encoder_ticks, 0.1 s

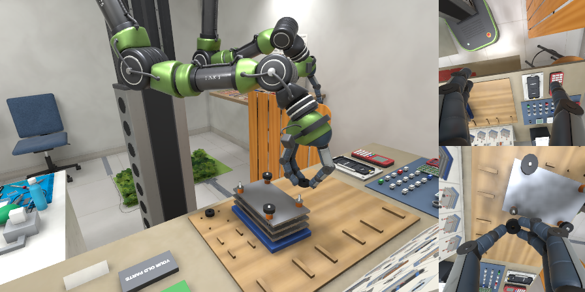R joints -23 16 77 -13 -54 -159, 599 -16 140, 1 1 -100, -99 -11 -1, 16, tips 0 -17 145, 12 19 146, -12 15 146. L joints 8 -17 127 -33 -86 -129, 371 320 221, 0 0 -100, 44 90 0, 126, tips 0 75 145, 12 -74 147, -12 -74 147. Torso joints 840. Base. Camera 857 -473 429, -71 60 -37, 66 75 -7
1782,2232,2922,1903,1432,239,16,0,-17,145,12,19,146,-12,15,146,2135,1854,3496,1678,1072,583,126,0,75,145,12,-74,147,-12,-74,147,840,0,0,2048

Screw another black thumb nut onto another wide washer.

1786,2226,2928,1904,1437,235,1,0,-12,143,12,14,145,-12,11,145,2135,1853,3496,1678,1072,583,126,0,75,145,12,-74,147,-12,-74,147,840,0,0,2048
